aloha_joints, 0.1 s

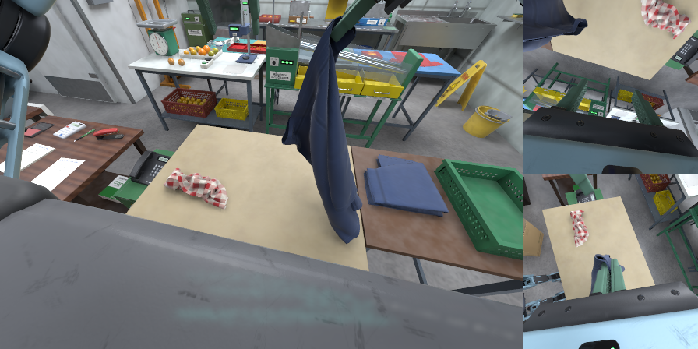R joints 111 21 -60 79 -85 88 -24, 513 -30 564, 31 53 -79, 95 -14 28, 4. L joints 125 30 -79 82 91 -103 57, 516 172 562, 42 0 -91, -6 100 -3, 80. Torso joints 516. Base. Camera 89 17 636, 63 14 -77, 22 -98 0
[2.190, 0.522, -1.378, 1.440, 1.586, -1.796, 0.992, 0.72, 1.933, 0.368, -1.043, 1.383, -1.486, 1.544, -0.413, 0.03, 0.516, 0.000, 0.000, 0.000]

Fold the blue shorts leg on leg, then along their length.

[2.197, 0.552, -1.369, 1.485, 1.592, -1.805, 1.006, 0.72, 1.940, 0.367, -1.048, 1.392, -1.505, 1.537, -0.440, 0.05, 0.516, 0.000, 0.000, 0.000]
